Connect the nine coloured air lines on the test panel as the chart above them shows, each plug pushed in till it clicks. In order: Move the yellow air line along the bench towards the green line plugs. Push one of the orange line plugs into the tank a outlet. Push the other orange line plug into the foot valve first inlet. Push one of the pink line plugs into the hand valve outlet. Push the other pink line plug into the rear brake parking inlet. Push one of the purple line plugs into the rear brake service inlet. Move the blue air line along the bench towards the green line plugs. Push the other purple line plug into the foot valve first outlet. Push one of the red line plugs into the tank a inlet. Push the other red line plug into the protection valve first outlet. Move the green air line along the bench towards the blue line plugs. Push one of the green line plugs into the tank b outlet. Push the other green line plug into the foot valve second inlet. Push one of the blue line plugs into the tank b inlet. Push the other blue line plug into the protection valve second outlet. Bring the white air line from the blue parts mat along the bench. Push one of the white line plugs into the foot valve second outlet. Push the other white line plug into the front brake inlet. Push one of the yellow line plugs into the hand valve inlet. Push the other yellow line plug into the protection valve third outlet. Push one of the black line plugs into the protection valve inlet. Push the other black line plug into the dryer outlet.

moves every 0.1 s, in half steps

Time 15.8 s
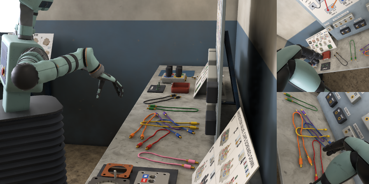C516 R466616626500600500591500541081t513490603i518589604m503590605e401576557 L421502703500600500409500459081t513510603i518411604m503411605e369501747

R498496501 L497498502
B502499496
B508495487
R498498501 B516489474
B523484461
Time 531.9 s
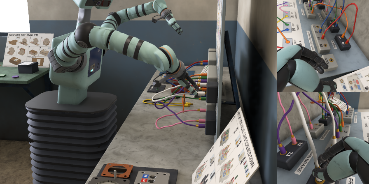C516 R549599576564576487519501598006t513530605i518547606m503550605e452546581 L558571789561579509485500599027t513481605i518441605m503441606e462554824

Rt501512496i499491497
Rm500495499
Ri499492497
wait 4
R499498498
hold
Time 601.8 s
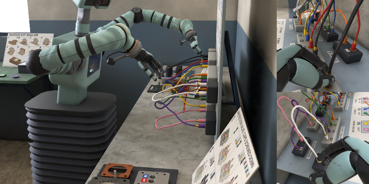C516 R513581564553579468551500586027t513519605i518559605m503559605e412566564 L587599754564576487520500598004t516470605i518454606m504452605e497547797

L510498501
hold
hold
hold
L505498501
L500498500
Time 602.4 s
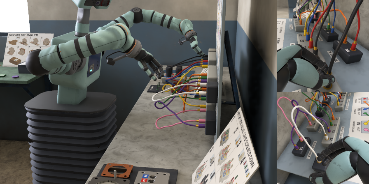C516 R513581564553579468551500586027t513519605i518559605m503559605e412566564 L587599754564576487520500598004t516470605i518453606m504452605e497547797

L496498500
L493498500
L493496500
hold
hold
Lt500487495i499508496m500504498
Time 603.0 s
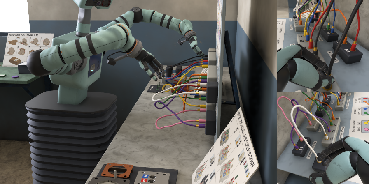C516 R514581564552579468551500586027t513519605i518559605m503559605e412567564 L586599754564575487519500598004t514470605i518454606m504452605e496546799

Lt499496498i500500499m500498500
Lt499507499i500491500m500491500
Lt499510500i500488500m500489500
Lt499511500i500488500m500490500
Lt499506500i500494500m500495500
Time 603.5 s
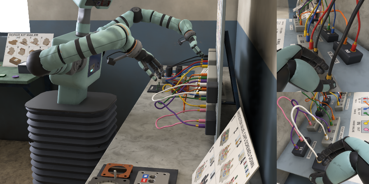C516 R514581564552579468551500586027t513519605i518559605m503559605e412567564 L585599754564575487519500598026t513480604i517442605m504441605e495546799

hold
hold
L495494503
L488486507
L476472519498498501500
L459454533498494501500
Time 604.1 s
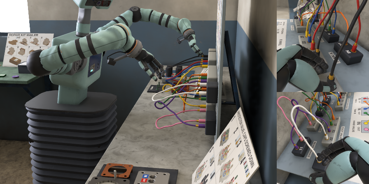C516 R514581564552579468551500586027t513519605i518559605m503559605e412567564 L584597755564576487519500598028t512481604i517441605m504440605e493545801

L448444545501490502500
L443444553502486503500e435502555
L445450560500482504500
L451456566500480504500
L456458570500480504500
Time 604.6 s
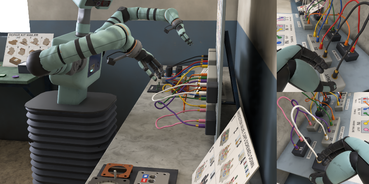C516 R514581564553579468551500586027t513519605i518559605m503559605e412567564 L569582771564577497504500600028t512481604i517441605m504440605e475548817

L459458571500480504500
L458458567500480504500
L461462560500480504500
L469468546500484504500m500501500
L478476529499490503500
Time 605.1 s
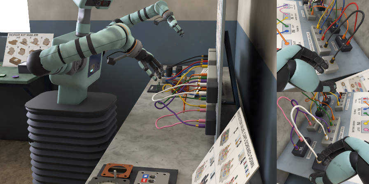C516 R514581564552579468551500586027t513519605i518559605m503559605e412567564 L559572787561579507487501599028t512481604i517441605m504440605e468565826

L486486515501494502500
hold
L497496502
hold
hold
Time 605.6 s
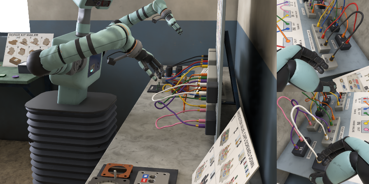C516 R514581564552579468551500586027t513519605i518559605m503559605e412567564 L558571790561579509485500599027t512481604i517441605m504441605e467566827

hold
hold
hold
hold
hold
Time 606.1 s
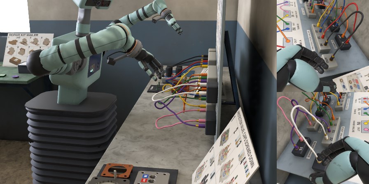C516 R514581564552579468551500586027t513519605i518559605m503559605e412567564 L558571790561579509485500599027t512481604i517441605m504441605e467566827

done
